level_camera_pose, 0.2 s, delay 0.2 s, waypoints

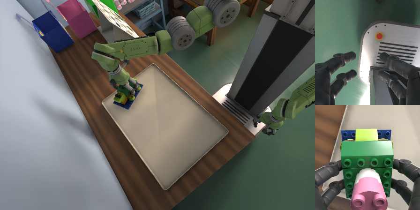R -272 675 433, 1 100 0, 90 -1 -43, 58, tips 19 -37 141, 18 37 140, -18 37 139, -18 -37 140. L 435 956 282, 0 100 0, -72 0 70, 40, tips 18 28 146, 18 -28 146, -18 -28 146, -18 28 146. Base. Camera 1516, -15 89 43, 99 17 0
R432669358501600500590499457058t500500500i500500500m500500500r500500500 L609739321500600500428500570040t500500500i500500500m500500500r500500500 B500500500

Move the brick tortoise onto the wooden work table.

R418669375500600500577500436043t500514497i500478495m500480496r500523492 L609739321500600500429500571040i500499500m500499500r500501500
